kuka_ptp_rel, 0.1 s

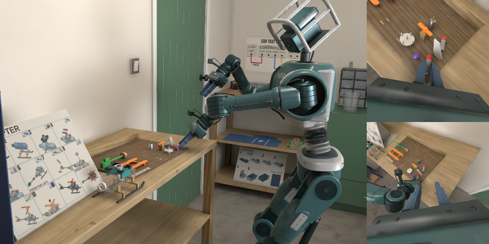R joints 49 45 -24 130 -118 93 24, 463 -170 1105, 61 37 -70, 53 -85 1, 35. L joints 80 2 -105 85 -142 86 111, 537 -23 890, 67 19 -72, 29 -96 2, 13. Torso joints 408. Base. Camera 218 1703 1423, 17 -96 -24, -98 -18 2

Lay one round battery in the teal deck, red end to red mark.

L: PTP_REL {A1 1.26, A2 1.18, A3 0.75, A4 2.34, A5 0.70, A6 0.56, A7 -0.81}
L: GRIP(8.5)
